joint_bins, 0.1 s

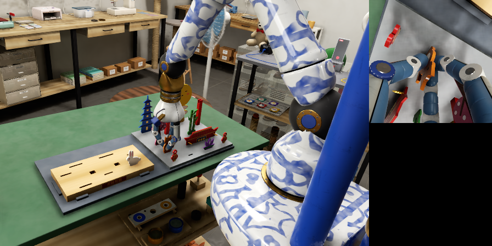R joints -12 32 1 120 -1 29 14, 444 88 832, 0 0 -100, 100 1 0, 3, tips 0 -12 147, 6 4 147, -7 5 146. Torso joints 525. Base. Camera -202 575 1334, 67 -57 -47, -61 -79 9

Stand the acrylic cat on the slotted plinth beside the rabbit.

128 128 128 128 128 128 128 39 128 132 125 123 125 123 132 125 123 128 128 128 128
